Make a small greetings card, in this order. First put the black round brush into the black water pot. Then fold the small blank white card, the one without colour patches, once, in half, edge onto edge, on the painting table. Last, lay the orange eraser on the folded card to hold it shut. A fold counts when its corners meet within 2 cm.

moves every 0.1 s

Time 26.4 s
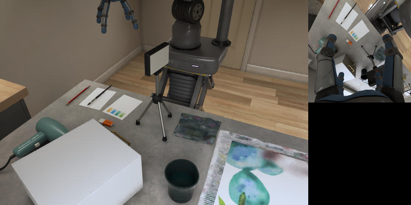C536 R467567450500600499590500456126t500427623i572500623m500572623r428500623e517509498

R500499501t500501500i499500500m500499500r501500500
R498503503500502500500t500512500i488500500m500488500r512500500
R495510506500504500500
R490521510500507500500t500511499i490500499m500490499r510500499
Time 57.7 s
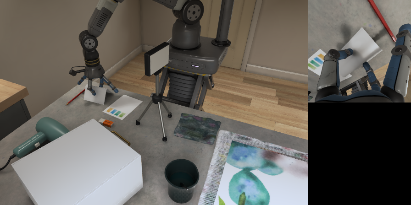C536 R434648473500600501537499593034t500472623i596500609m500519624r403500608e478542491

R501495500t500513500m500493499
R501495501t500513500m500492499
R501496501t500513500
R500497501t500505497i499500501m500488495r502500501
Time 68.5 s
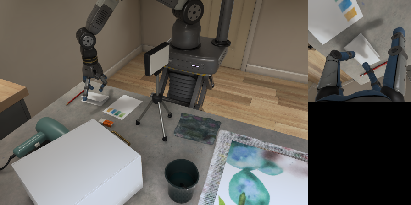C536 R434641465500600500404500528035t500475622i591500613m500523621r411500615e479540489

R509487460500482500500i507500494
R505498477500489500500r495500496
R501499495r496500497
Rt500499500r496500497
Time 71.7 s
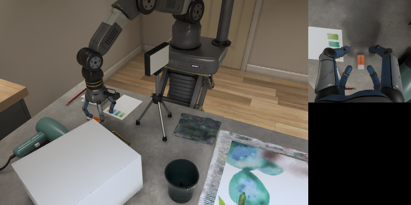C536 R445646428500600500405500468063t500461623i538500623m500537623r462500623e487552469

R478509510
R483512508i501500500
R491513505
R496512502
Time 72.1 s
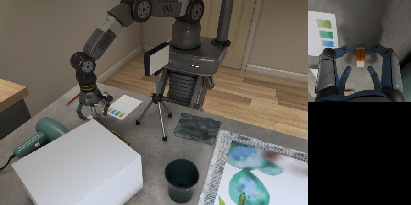C536 R439652431501600500405501468065t500461623i539500623m500539623r460500623e483560470

R499510501
R501506501
hold
hold
R500499500
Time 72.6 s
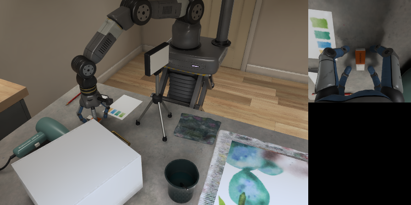C536 R439654431500600500405500468065t500461623i539500623m500539623r460500623e482562470

hold
hold
R498499502t500502500i497500500m500498500r502500500
R496499503t500512500i488500500m500488500r512500500
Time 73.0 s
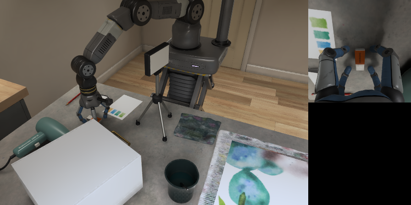C536 R438655431500600500405500468065t500461623i539500623m500539623r460500623e482563470

R497499503i488500500
Rt500512500i488500500m500488500r512500500
Rt500511500i488500500m500488500r512500500
Rt500505500i494500500m500495500r507500500
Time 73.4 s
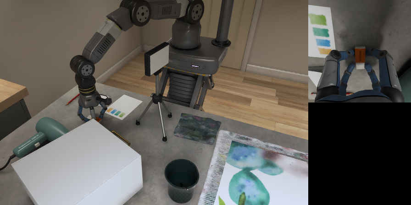C536 R437655432500600500405500468037t500475623i526500624m500526623r474500623e482563470

Rt500505500i494500500m500495500r505500500
Rt500503499i496500498m500497499r502500499
Rt500506497i491500496m500492497r507500497
Rt500509496i486500494m500487495r512500495
Rt500510496i486500494m500486494r513500495
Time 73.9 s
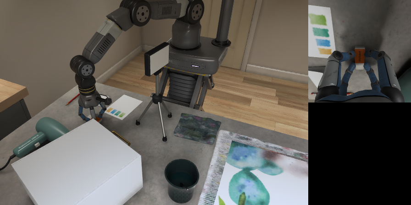C536 R437655432500600500405500468030t500479623i522500623m500522623r478500623e482563470

hold
R500497501m500488495
R500489501
R500479502
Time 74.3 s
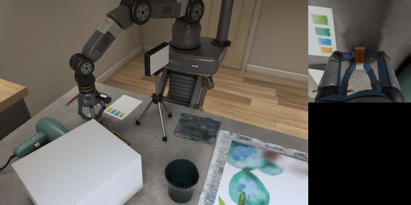C536 R437652432500600500405500468029t500479623i522500623m500522623r478500622e482562471

R499467505
R497459512
R492468529500499500500
R489483546500498500500
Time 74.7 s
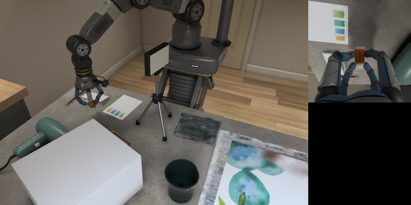C536 R435639440500600500406500467029t500479623i522500623m500522623r478500622e483550475

R488495556500498500500
R490502558500498500500
R494513550
R498523538500499500500
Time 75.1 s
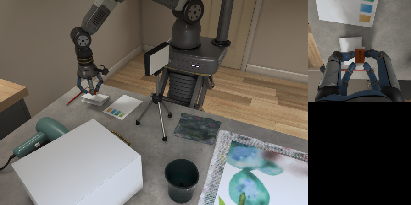C536 R431642463500600499406500465029t500479623i522500623m500522623r478500622e479542486

R500526522
R500524510
R500517503
R501511501
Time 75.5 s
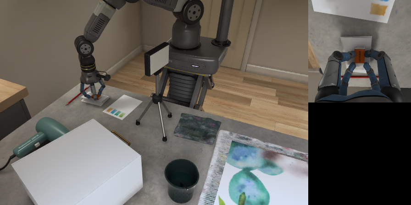C536 R430651467500600500407500464029t500479623i522500623m500522623r478500622e476547488

R501508500
R501507500
hold
hold
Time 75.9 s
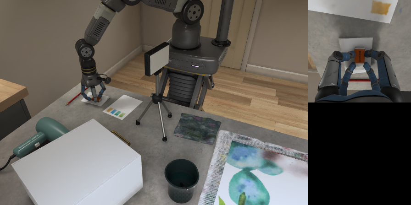C536 R431654466500600500407500464029t500479623i522500623m500522623r478500622e475550488

hold
Rt500505498i493500498m500494498r506500498
R500497501t500499500i499500500m500499500r501500500
R500496501t500498500i502500500m500502500r498500500
R501494501t500496500i504500500m500504500r496500500
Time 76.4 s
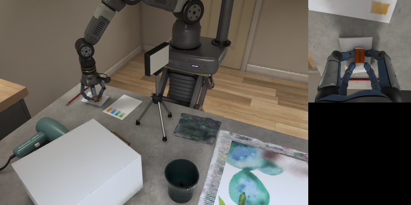C536 R430653466500600500407500464033t500477623i524500623m500523623r477500623e475549488

R501488501t500491500i509500500m500509500r491500500
R501480501t500490500i510500500m500510500r489500500
R504469503t500494500i506500500m500506500r494500500
R507461504
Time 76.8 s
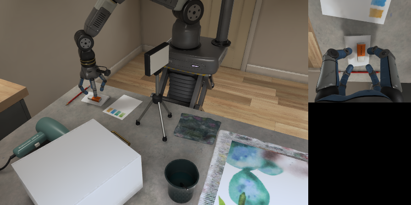C536 R432643467500600499407499464051t500468623i532500623m500532623r468500623e478543489

R511458506
R514460507i499500500
R513468506
R509478504
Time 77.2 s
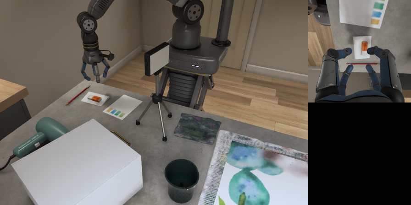C536 R437628469499600499407499464051t500468623i532500623m500532623r468500623e485530492

R505489503
R502496502
hold
hold
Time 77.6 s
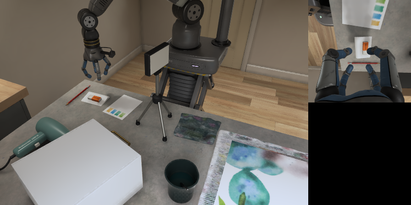C536 R437627470500600500407500464051t500468623i532500623m500532623r468500623e487528493

R500499500
hold
hold
hold
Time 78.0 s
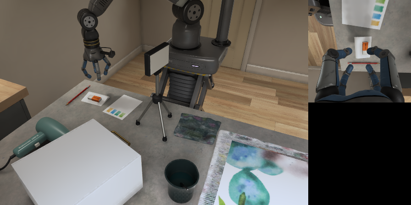C536 R437627470500600500407500464051t500468623i532500623m500532623r468500623e487528493

hold
hold
hold
hold
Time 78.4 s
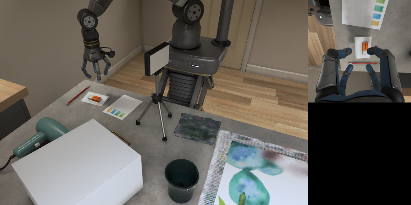C536 R437627470500600500407500464051t500468623i532500623m500532623r468500623e487528493

done
